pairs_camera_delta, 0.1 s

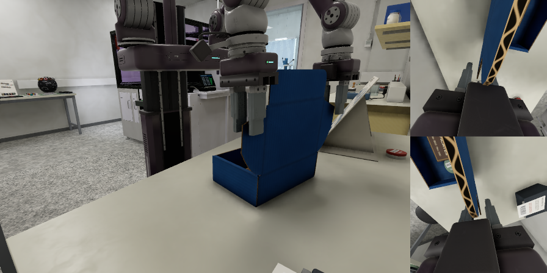R 79 -19 390, 6 97 24, 57 16 -80, 30. L 338 -73 564, 5 97 24, -58 -17 80, 30. Base. Camera 283, -2 -96 -28

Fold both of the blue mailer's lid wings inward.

R: position x=-2 y=+3 z=+4 rotation rx=-0.1 ry=+0.0 rz=+0.1 grip=-30 | L: position x=-2 y=+3 z=+4 rotation rx=+0.2 ry=+0.0 rz=+0.0 grip=-30 | base forward=+0 left=+0 turn_left=+0.0
